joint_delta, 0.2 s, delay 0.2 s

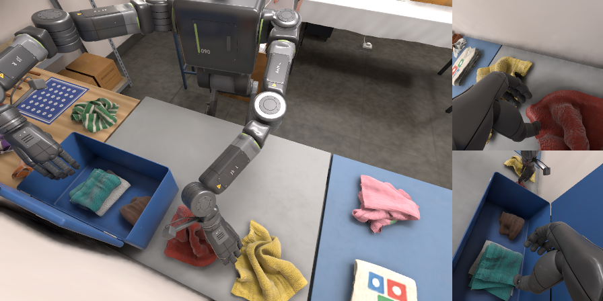R joints 104 42 -97 55 -58 75 124, 604 -297 1002, -4 -8 -100, 41 91 -9, 52, tips 15 13 125, 21 80 125, 4 80 125, -12 80 122, -27 83 109. L joints 81 4 -88 32 46 -76 88, 694 167 810, -2 -3 -100, -62 -79 3, 43, tips 15 -18 125, 21 -76 125, 4 -75 125, -13 -76 121, -28 -78 109. Torso joints 263. Base. Camera 785 213 1514, -53 -14 -84, -24 97 0

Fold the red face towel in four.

R500500500500500500500501t500500500i500500500m500500500r500500500l500500500 L488483501463494522493499t500500500i499500500m499499500r500500500l500500500 B500500500
